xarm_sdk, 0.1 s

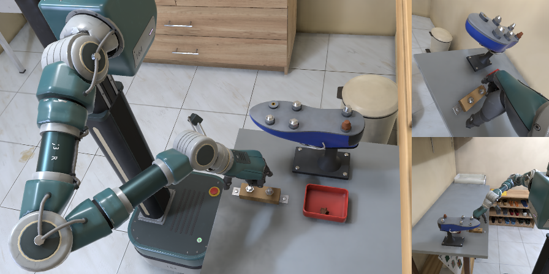R 381 -164 74, -1 0 -100, 86 51 -1, 66, tips 15 -9 124, 15 101 125, 6 44 74, -10 41 66, -21 39 60. Base. Camera 545 -635 896, -29 55 -78, 95 28 -16
arm.set_servo_cartesian([381.5, -163.6, 73.6, -179.7, 0.0, 120.5])
arm.set_gripper_position(589)
arm.move_thumb(15.0, -9.3, 123.8)
arm.move_index(15.4, 100.7, 125.3)
arm.move_middle(6.3, 43.5, 74.0)
arm.move_ring(-9.8, 40.5, 65.7)
arm.move_little(-21.2, 39.0, 59.5)
base.move(0.0, 0.0, 0.0)

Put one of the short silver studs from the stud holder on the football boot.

arm.set_servo_cartesian([383.0, -163.7, 72.7, -179.3, -0.4, 120.9])
arm.set_gripper_position(463)
arm.move_thumb(15.0, 1.9, 123.8)
arm.move_index(15.3, 91.0, 125.2)
arm.move_middle(6.3, 43.6, 74.1)
arm.move_ring(-9.8, 40.6, 65.0)
arm.move_little(-21.4, 39.4, 59.1)
base.move(-0.2, 0.0, 0.0)
